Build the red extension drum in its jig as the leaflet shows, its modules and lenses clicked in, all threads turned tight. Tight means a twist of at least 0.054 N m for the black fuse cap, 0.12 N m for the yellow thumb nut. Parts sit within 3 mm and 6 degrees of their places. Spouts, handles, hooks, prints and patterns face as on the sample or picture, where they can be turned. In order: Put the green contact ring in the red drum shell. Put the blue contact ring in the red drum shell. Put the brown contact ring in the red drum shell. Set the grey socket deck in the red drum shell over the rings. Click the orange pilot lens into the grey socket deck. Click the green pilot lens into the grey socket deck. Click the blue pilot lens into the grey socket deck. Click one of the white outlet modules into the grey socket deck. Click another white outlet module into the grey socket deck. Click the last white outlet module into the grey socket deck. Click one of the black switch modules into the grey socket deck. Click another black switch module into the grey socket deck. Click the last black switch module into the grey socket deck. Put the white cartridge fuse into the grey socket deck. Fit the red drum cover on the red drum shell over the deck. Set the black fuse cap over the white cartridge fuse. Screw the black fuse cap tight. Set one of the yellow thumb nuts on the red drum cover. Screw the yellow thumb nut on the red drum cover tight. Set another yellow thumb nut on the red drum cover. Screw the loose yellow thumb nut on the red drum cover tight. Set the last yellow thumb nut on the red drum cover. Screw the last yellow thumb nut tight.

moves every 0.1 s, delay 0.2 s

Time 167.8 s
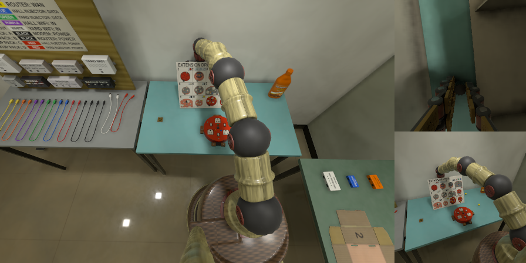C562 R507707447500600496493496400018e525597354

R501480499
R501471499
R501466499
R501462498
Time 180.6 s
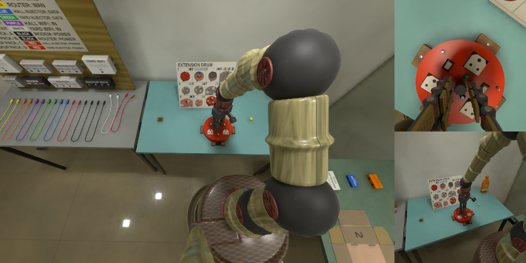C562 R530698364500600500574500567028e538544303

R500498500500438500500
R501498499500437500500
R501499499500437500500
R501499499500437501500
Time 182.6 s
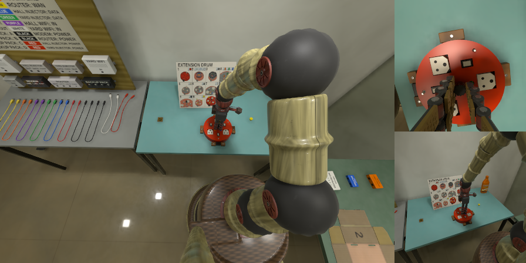C562 R530698364501600499526501597018e538544303

R501499499501561500500
R501499499501561500500
R501499500501561500500
R500499500500561500500
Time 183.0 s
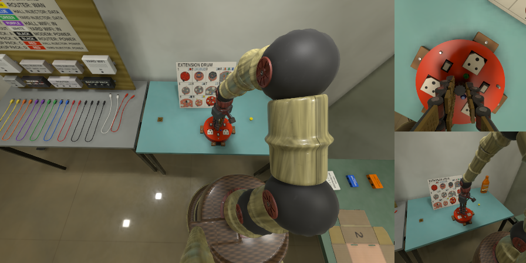C562 R530698364500600500590500544018e538545303

R500499500500561500500
R501499499501561500500
R501499499501561500500
R500499499500561500500
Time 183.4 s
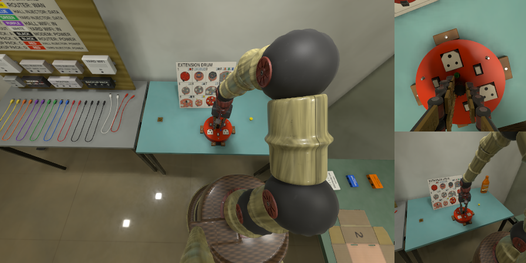C562 R530698364500600499592500461018e538545303

R500499499500561500500
R500499499500561500500
R500499499500561500500
R500499500500561500500
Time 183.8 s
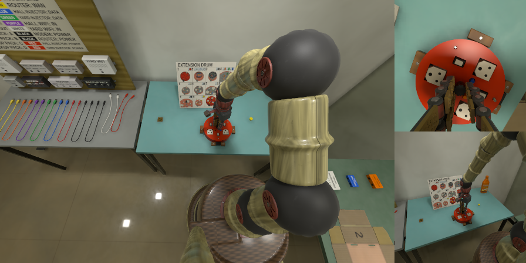C562 R530698364500600500531500405018e538545303

R500499500500561500500
R500499500500561500500
R501499500500559500510
R501499500500549500500
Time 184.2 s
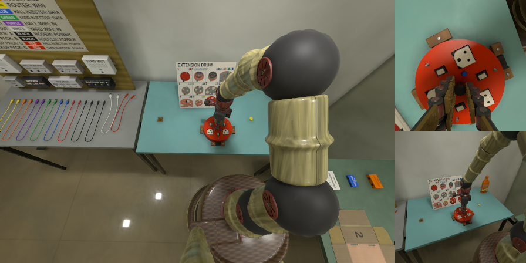C562 R530698364500600500449500414018e538545303

R501499500500536500500
R500499499500520500500
R500499499500508500500
R501498499
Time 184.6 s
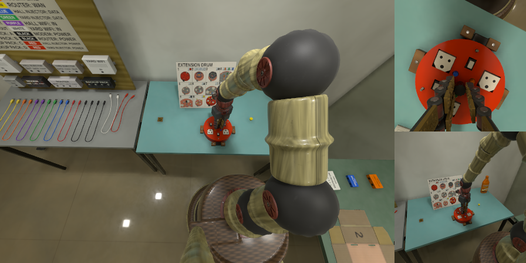C562 R530698364500600500408500460022e538545303

hold
hold
hold
hold
R501499499500501500500
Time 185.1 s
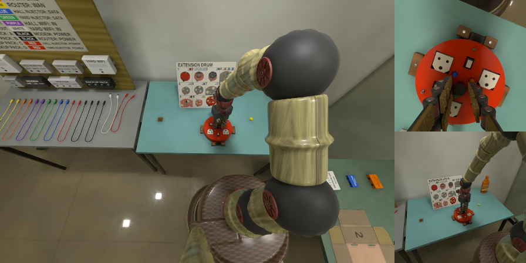C562 R530698364500600500407500463028e538545303

R501499499500498500500
R501498499500477500500
R500498499500453500500
R500498499500440500500
R501499499500438500500
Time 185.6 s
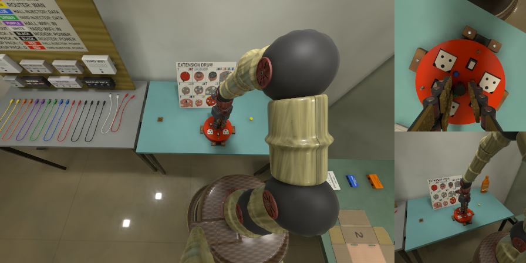C562 R530698364500600500416500445028e538545303

R501499500499437500500
R501498500499437500500
R501498499500437500500
R501498499500437500500
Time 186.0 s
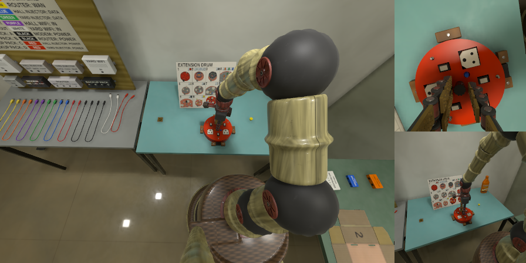C562 R530698364501600499488500401028e538545303

R501499499500437500500
R501499500499438500500
R501499499499438500500
R501498499500437500500
